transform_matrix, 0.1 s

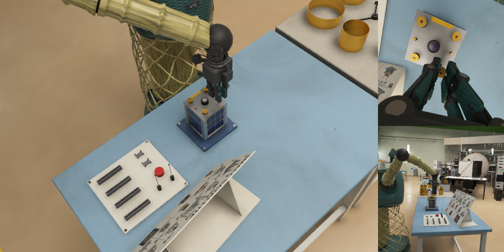R 646 -157 1079, -1 -1 -100, -26 97 0, 13. Base. Camera 1339 -561 2056, -53 22 -82, 49 87 -8
matrix: -0.966 -0.259 -0.012 0.646 -0.259 0.966 -0.008 -0.157 0.014 -0.005 -1.000 1.079; gripper: 0.013
base: 0.000 0.000 0.000

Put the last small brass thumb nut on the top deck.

matrix: -0.965 -0.263 -0.002 0.646 -0.263 0.965 0.001 -0.157 0.001 0.002 -1.000 1.067; gripper: 0.000
base: 0.000 0.000 0.001
